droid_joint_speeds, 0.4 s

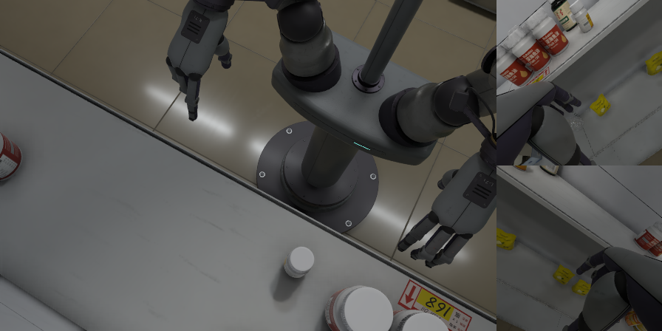R joints -37 -6 102 -39 65 42, 398 -211 1201, 1 4 -100, 100 -2 1, 63, tips 17 -7 137, 28 109 138, 6 36 99, -11 31 88. L joints -36 -7 106 -40 64 42, 395 212 1186, 0 0 -100, -100 0 0, 106, tips 17 12 136, 28 -115 137, 6 -116 138, -18 -116 134. Camera 685 48 1860, -29 -17 -94, -54 84 1

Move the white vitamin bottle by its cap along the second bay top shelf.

[-0.12, 0.30, -0.87, 0.21, 0.35, 0.27, 0.65, 0.001, 0.033, 0.001, -0.004, -0.031, 0.001, 0.000, 0.000, 0.000, 0.000, 0.000, 0.000, 0.00, 0.00, 0.00, 0.00, 0.00, 0.00, 0.00, 0.000, 0.000, 0.000, 0.000, 0.000, 0.000, 0.000, 0.000, 0.000, 0.000, 0.000, 0.000]
